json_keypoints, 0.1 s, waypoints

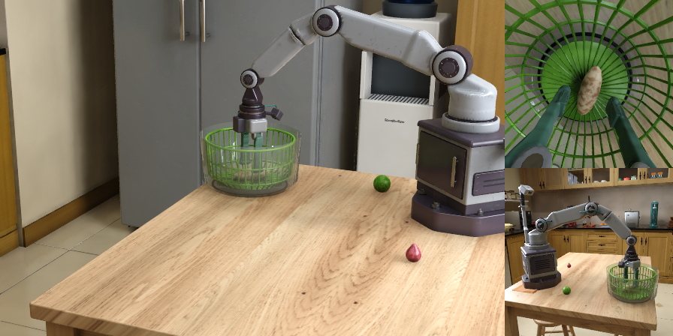R 362 -389 812, 0 -1 -100, -2 100 -1, 60. Camera 1159 1476 1433, -38 -88 -30, -92 39 1
{"arm": {"points": [362.2, -387.9, 932.1, 363.1, -429.1, 812.5, 361.3, -348.8, 811.8]}}

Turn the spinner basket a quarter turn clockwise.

{"arm": {"points": [348.8, -393.5, 1012.1, 350.7, -434.3, 892.4, 347.7, -354.0, 891.9]}}
